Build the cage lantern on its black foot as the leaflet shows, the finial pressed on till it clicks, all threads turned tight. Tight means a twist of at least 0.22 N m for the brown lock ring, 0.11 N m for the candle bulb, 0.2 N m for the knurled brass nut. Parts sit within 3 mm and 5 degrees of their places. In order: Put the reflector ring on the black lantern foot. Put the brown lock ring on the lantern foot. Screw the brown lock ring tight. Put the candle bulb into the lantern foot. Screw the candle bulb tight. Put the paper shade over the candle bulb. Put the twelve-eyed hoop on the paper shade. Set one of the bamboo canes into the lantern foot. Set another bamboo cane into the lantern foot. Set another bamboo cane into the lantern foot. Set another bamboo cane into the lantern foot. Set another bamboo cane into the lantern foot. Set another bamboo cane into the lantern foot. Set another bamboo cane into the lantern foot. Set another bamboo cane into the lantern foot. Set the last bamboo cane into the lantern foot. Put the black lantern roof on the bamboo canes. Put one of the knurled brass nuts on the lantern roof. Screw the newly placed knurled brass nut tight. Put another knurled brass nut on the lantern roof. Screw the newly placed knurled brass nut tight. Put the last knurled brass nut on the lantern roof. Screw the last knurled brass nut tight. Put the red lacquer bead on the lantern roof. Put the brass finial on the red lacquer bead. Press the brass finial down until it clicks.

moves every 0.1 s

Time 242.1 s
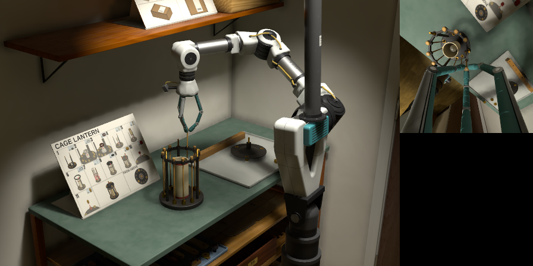C522 R488707759501600502542498591006t500490699i509506699m492505699e567632800

R497537501498500498500
R499528500
R500523499499500499500
R500519499
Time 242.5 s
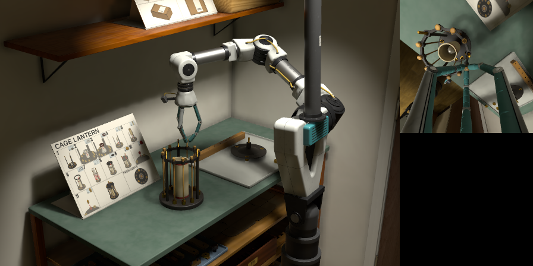C522 R488716759502600500542499591006t500490699i509506699m492505699e564638802

R500517498
R500511498e499504501
hold
hold
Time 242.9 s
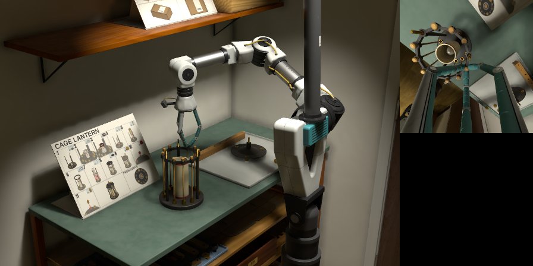C522 R488721759502600500542499591006t500490699i509506699m492505699e564640803

hold
hold
Rt500505498i491494496m510495496
R500498499t500499500i500500501m500500501
Ri501501500m499501500
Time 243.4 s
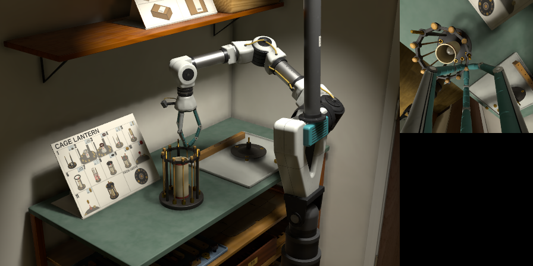C522 R488721759502600500542499591008t500489699i510506699m492505700e564640802

Rt500499500i501501500m499501500
Rt500498500i501501499m499501499
R500497498t500497500i502501500m498501500
R501488499t500492500i507504500m492505500
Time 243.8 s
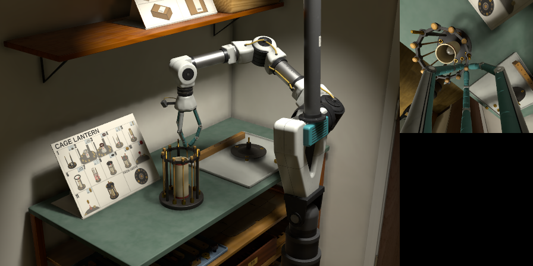C522 R488721759502600500542499591013t500487699i511507699m490506700e564640802

R503479501t500487500i512506500m487507500
R511479512t500488500i511506500m488507499
R521486525
R532499542m497501500
